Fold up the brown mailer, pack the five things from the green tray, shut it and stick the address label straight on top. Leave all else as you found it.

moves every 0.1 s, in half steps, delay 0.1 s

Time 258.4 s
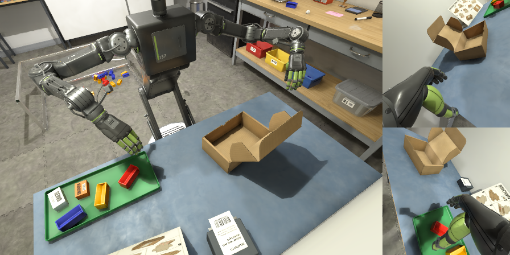C548 R433643360500600500592500461096t515488623i521606624m504606625r488607621l472604602e351602417 L611647452497599483518517597080t515501624i521406626m504405625r487405621l472404606e579624544

B531474503
B521483502
B510492501
hold
hold
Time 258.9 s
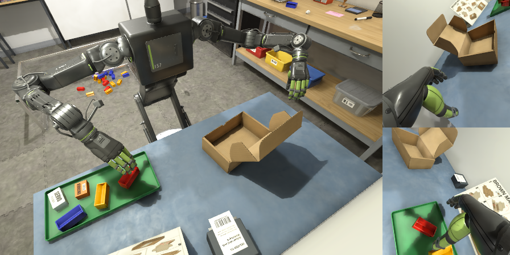C548 R431643344500600500592500462096t515488623i521606624m504606625r488607621l472604602e348602397 L609647437497599483517517597080t515501624i521406626m504405625r487405621l472404606e575624527

hold
hold
hold
hold
hold
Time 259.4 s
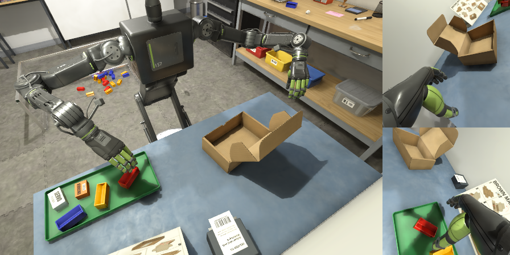C548 R431643345500600500592500462096t515488623i521606624m504606625r488607621l472604602e349603397 L609647438497598483517517597080t515501624i521406626m504405625r487405621l472404606e575624527

hold
hold
hold
hold
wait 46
R495538503t500506501i500496501m500495500r500496500l500498501
